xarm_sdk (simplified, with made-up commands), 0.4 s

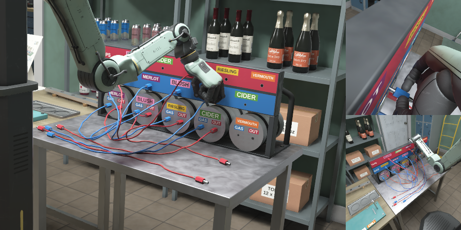R 663 -183 160, 29 15 -95, 4 -99 -14, 2, tips 23 40 128, 24 69 131, 8 54 76, -13 52 67. Base. Camera -860 -985 558, 82 51 -25, 54 -84 7
arm.set_servo_cartesian([663.3, -182.7, 160.3, -171.3, -16.8, -0.4])
arm.set_gripper_position(15)
arm.move_thumb(22.6, 40.2, 128.4)
arm.move_index(24.2, 69.0, 131.1)
arm.move_middle(7.8, 53.7, 75.9)
arm.move_ring(-13.4, 51.7, 67.4)
base.move(0.0, 0.0, 0.0)

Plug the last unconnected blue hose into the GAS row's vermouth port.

arm.set_servo_cartesian([664.8, -182.1, 160.5, -171.3, -16.9, -0.3])
arm.set_gripper_position(3)
arm.move_thumb(23.6, 50.2, 124.9)
arm.move_index(26.3, 58.5, 125.6)
arm.move_middle(7.8, 53.8, 75.8)
arm.move_ring(-13.3, 51.7, 67.4)
